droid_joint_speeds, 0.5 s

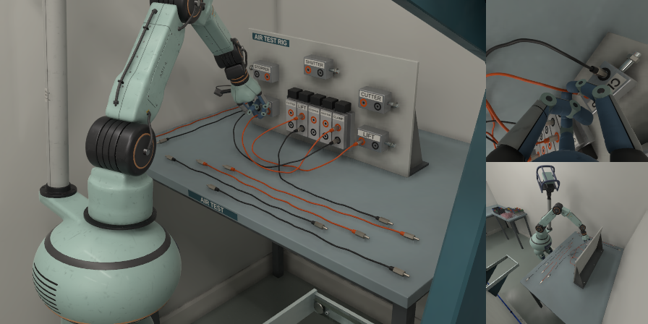R joints -23 30 94 -29 26 45, 578 214 85, 44 2 -90, 90 2 44, 14, tips 0 28 103, 8 3 143, -8 4 144. Torso joints 249. Base. Camera -644 -1115 778, 59 68 -43, 74 -67 -4

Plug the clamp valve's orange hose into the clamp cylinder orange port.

[0.00, 0.00, 0.00, 0.00, 0.00, 0.00, 0.91, 0.000, 0.000, -0.006, -0.017, 0.002, -0.011, 0.009, -0.004, -0.007, 0.000, 0.000, 0.000, 0.000]
